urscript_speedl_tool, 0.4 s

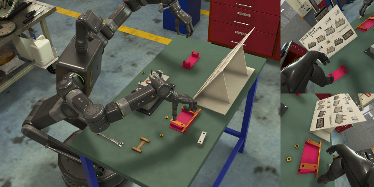R 123 1174 1154, 11 97 -20, 87 1 50, 90, tips 15 -6 124, 24 99 125, 6 99 125, -10 40 66, -21 39 59. L 165 1057 1663, 0 100 0, -82 0 58, 46, tips 14 -16 125, 24 -76 125, 6 -77 125, -10 -40 66, -21 -39 59. Camera 2119, -5 67 74, 100 7 0

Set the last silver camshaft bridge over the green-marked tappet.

speedl(in_tool([-0.143, 0.031, 0.086, -0.17, -0.16, -0.66]), a=5) # right
rq_move(17) # right
set_thumb([0.000, 0.000, 0.000]) # right
set_index([0.000, 0.000, 0.000]) # right
set_middle([0.000, 0.000, 0.000]) # right
set_ring([0.000, 0.000, 0.000]) # right
set_little([0.000, 0.000, 0.000]) # right
speedl(in_tool([0.000, -0.001, 0.000, 0.00, 0.00, 0.00]), a=5) # left
rq_move(132) # left
set_thumb([0.000, 0.000, 0.000]) # left
set_index([0.000, 0.000, 0.000]) # left
set_middle([0.000, 0.000, 0.000]) # left
set_ring([0.000, 0.000, 0.000]) # left
set_little([0.000, 0.000, 0.000]) # left
